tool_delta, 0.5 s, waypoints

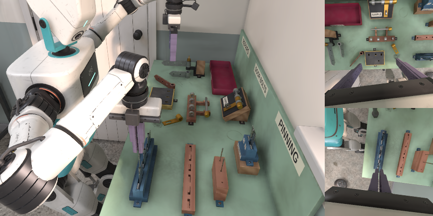R -62 495 494, 1 100 3, 99 -1 -12, 5. L 50 411 1001, 0 100 0, 0 0 -100, 128. Base. Camera 1545, 1 58 81, 100 -2 0

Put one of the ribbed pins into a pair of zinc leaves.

R503498535501497500495 L500501500 B500500500
